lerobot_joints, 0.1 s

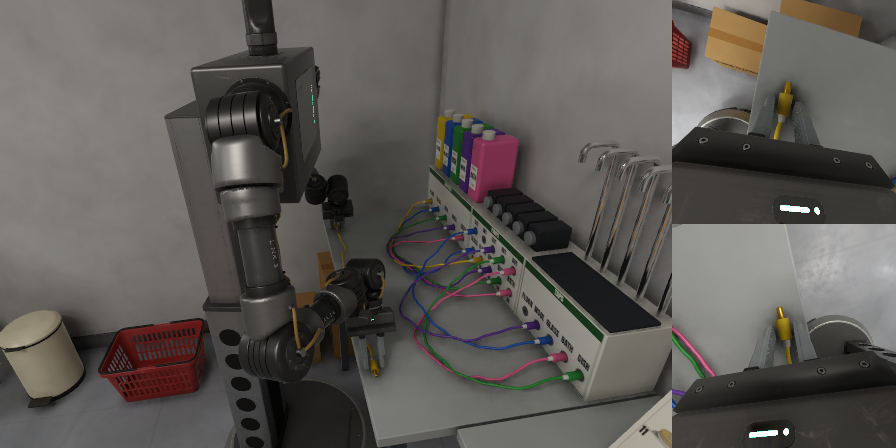R joints 6 28 -64 112 5 -109 136, 277 -225 18, 9 -41 -91, -98 -20 0, 26. L joints -28 47 -45 118 67 -91 96, 130 451 18, -10 41 -91, 97 24 0, 26. Torso joints 929. Base. Camera 293 -913 745, -11 88 -46, 99 9 -6
{"right_j1.pos": 5.7, "right_j2.pos": 28.2, "right_j3.pos": -64.3, "right_j4.pos": 112.0, "right_j5.pos": 5.2, "right_j6.pos": -108.8, "right_j7.pos": 136.4, "right_grip.pos": 24, "left_j1.pos": -27.5, "left_j2.pos": 46.8, "left_j3.pos": -44.8, "left_j4.pos": 118.4, "left_j5.pos": 66.8, "left_j6.pos": -90.6, "left_j7.pos": 95.9, "left_grip.pos": 24, "t1.pos": 929.5, "forward.pos": 0.0, "left.pos": 0.0, "turn_left.pos": 0.0}

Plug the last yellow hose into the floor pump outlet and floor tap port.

{"right_j1.pos": 5.7, "right_j2.pos": 28.2, "right_j3.pos": -64.4, "right_j4.pos": 112.0, "right_j5.pos": 5.2, "right_j6.pos": -108.7, "right_j7.pos": 136.6, "right_grip.pos": 24, "left_j1.pos": -27.6, "left_j2.pos": 46.5, "left_j3.pos": -44.5, "left_j4.pos": 118.1, "left_j5.pos": 67.0, "left_j6.pos": -90.3, "left_j7.pos": 95.4, "left_grip.pos": 24, "t1.pos": 929.5, "forward.pos": 0.2, "left.pos": 0.0, "turn_left.pos": 0.0}
